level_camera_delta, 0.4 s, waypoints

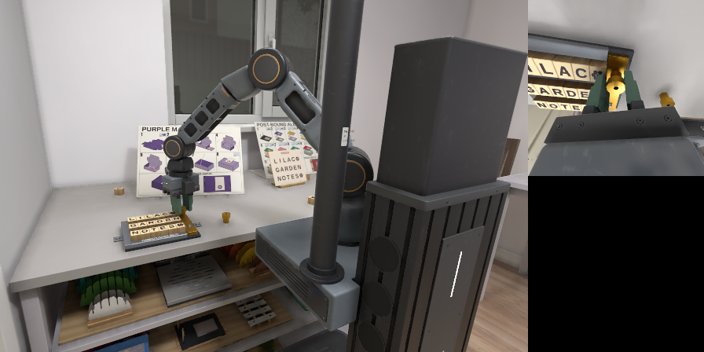R -240 330 834, 0 100 -1, 67 0 74, 26. Base. Camera 1119, 1 26 97, 100 -3 0

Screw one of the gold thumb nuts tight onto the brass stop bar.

R500499500499594499494 B500500500
